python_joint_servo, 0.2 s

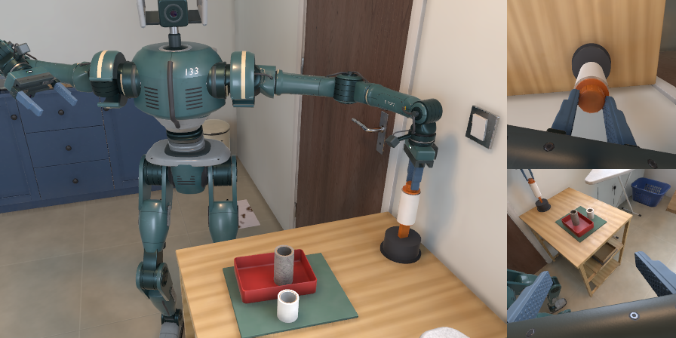R joints 73 103 -48 125 -36 64 -47, 335 -267 457, 35 75 -56, 93 -36 10, 110. L joints 34 86 -27 60 -96 94 -118, 335 696 240, 0 0 -100, -100 -1 0, 32. Torso joints 427. Base. Camera 1453 278 859, -89 -2 -46, -2 100 0
right.servo_j([1.279, 1.790, -0.831, 2.183, -0.636, 1.117, -0.827])
right.gripper.move(0.110)
left.servo_j([0.591, 1.509, -0.479, 1.050, -1.667, 1.644, -2.058])
left.gripper.move(0.032)
torso.move(0.427)
base.move(0.000, 0.000, 0.000)

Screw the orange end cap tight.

right.servo_j([1.279, 1.788, -0.829, 2.183, -0.638, 1.117, -0.825])
left.servo_j([0.594, 1.506, -0.482, 1.048, -1.671, 1.645, -2.486])
left.gripper.move(0.023)
